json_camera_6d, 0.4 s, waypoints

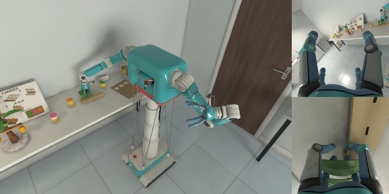R -606 -38 1800, -3 76 64, -14 64 -76, 34, tips 0 -25 122, 24 0 122, 0 23 122, -22 0 122. L 224 87 911, -99 4 13, 4 -78 62, 126, tips 0 73 123, 73 0 123, 0 -73 123, -73 0 123. Base. Camera 1163, 2 -77 -64
{"right": {"position": [-0.606, -0.038, 1.800], "rotation": [0.990, 0.113, -0.088, -0.140, 0.635, -0.760], "gripper": 0.034, "thumb": [0.000, -0.025, 0.122], "index": [0.024, 0.000, 0.122], "middle": [0.000, 0.023, 0.122], "ring": [-0.022, 0.000, 0.122]}, "left": {"position": [0.224, 0.087, 0.911], "rotation": [-0.126, -0.619, -0.775, 0.043, -0.784, 0.619], "gripper": 0.126, "thumb": [0.000, 0.073, 0.123], "index": [0.073, 0.000, 0.123], "middle": [0.000, -0.073, 0.123], "ring": [-0.073, 0.000, 0.123]}, "base": [0.000, 0.000, 0.000]}

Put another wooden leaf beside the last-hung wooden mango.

{"right": {"position": [-0.608, -0.035, 1.801], "rotation": [0.990, 0.113, -0.088, -0.140, 0.636, -0.759], "gripper": 0.023, "thumb": [0.000, -0.018, 0.123], "index": [0.019, 0.000, 0.123], "middle": [0.000, 0.017, 0.123], "ring": [-0.017, 0.000, 0.123]}, "left": {"position": [0.225, 0.086, 0.911], "rotation": [-0.124, -0.618, -0.776, 0.031, -0.784, 0.619], "gripper": 0.126, "thumb": [0.000, 0.073, 0.123], "index": [0.073, 0.000, 0.123], "middle": [0.000, -0.073, 0.123], "ring": [-0.073, 0.000, 0.123]}, "base": [0.000, 0.000, 0.000]}
